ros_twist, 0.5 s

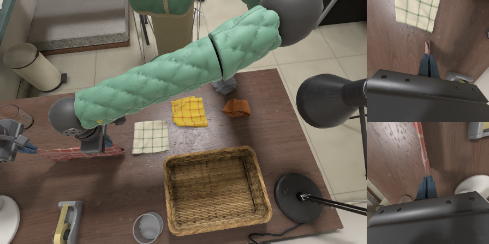R 889 -263 157, 0 0 -100, 97 24 0, 2. L 828 -22 156, 0 0 -100, 97 24 0, 3. Base. Camera 963 258 740, -39 -7 -92, -16 99 -1

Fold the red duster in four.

right_twist: {linear: {x: 0.016, y: 0.004, z: -0.041}, angular: {x: 0.04, y: -0.15, z: 0.00}}
right_gripper: {position: 0.001}
left_twist: {linear: {x: 0.016, y: 0.003, z: -0.039}, angular: {x: 0.04, y: -0.17, z: 0.00}}
left_gripper: {position: 0.004}
cmd_vel: {linear: {x: 0.000, y: 0.000}, angular: {z: 0.000}}
